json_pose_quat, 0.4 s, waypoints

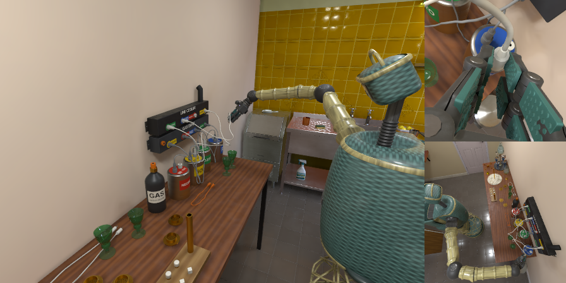R 877 -665 355, 60 25 -76, 56 -81 17, 15. Base. Camera 256 916 804, 42 -84 -35, -89 -45 1
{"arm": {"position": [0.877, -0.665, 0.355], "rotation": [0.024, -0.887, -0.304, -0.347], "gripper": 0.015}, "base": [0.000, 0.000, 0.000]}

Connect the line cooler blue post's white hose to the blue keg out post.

{"arm": {"position": [0.949, -0.694, 0.252], "rotation": [0.060, -0.912, -0.139, -0.382], "gripper": 0.000}}
